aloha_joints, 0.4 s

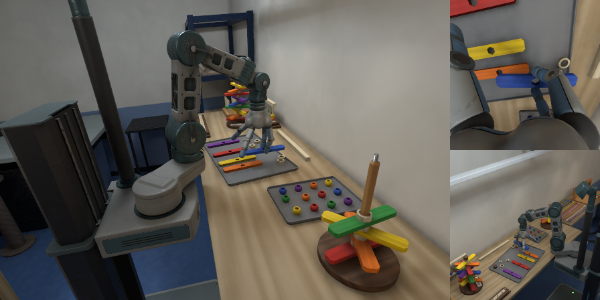R joints -50 31 2 123 0 55 66, 453 222 88, 1 0 -100, 67 -74 0, 139, tips 0 -126 136, 32 0 164, 0 32 164, -126 0 136. Torso joints 590. Base. Camera 177 -643 498, 14 90 -42, 98 -19 -8
[-0.865, 0.541, 0.029, 2.144, 0.002, 0.964, 1.155, 0.87, 0.000, -0.126, 0.136, 0.032, 0.000, 0.164, 0.000, 0.032, 0.164, -0.126, 0.000, 0.136, 0.590, 0.000, 0.000, 0.000]

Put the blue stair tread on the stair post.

[-0.801, 0.711, -0.101, 2.133, -0.008, 1.110, 1.240, 0.78, 0.000, -0.126, 0.135, 0.027, 0.000, 0.163, 0.000, 0.028, 0.164, -0.126, 0.000, 0.136, 0.590, 0.000, 0.000, 0.001]
